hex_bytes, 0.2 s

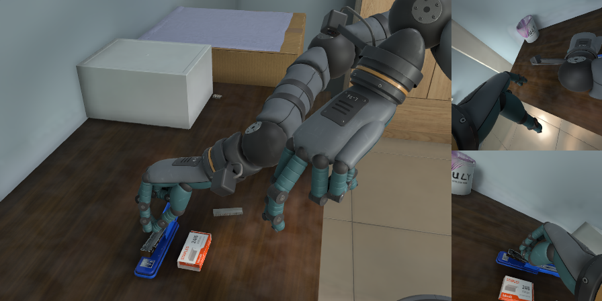R -118 453 503, -37 93 -9, -88 -31 34, 0, tips 15 41 124, 23 50 125, 6 50 125, -10 41 60, -22 40 55. L 99 318 395, 0 100 0, 85 0 53, 96, tips 15 12 123, 24 -105 124, 6 -106 125, -10 -40 67, -21 -39 61. Camera 1277, -1 54 84, 100 1 0

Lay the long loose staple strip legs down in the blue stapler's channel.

80881779D80A8087E7FFF8008008008008008008008008008008008008008008008008008008008008000008008008008008008008008008008008008007FD7FC7F3
